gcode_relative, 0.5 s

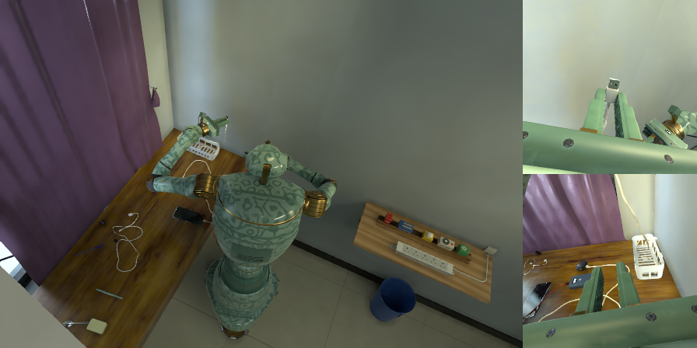R 472 100 488, 14 97 -18, 99 -14 2, 19. L 517 233 678, 70 -71 -7, -71 -70 1, 14. Base. Camera -886 57 2120, 61 -3 -80, 11 -99 12

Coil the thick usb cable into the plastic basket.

T2 G91 G1 X8.3 Y15.0 Z-29.3 A0.5 B0.3 C0.0 S4.9
